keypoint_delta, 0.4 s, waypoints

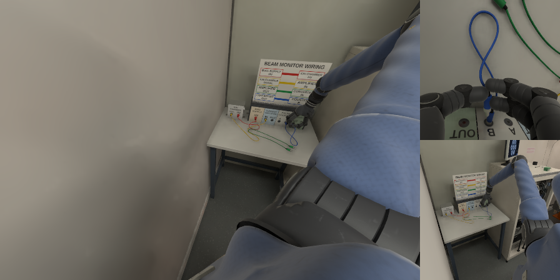R 596 588 840, -22 97 9, -96 -23 14, 0, tips 0 -14 159, 15 2 159, -15 10 160. Base. Head -39 40. Camera 661, 0 65 76, 100 0 0

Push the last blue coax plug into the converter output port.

R533527514499499506500498510t500518488i500487492m500483492 B500500500
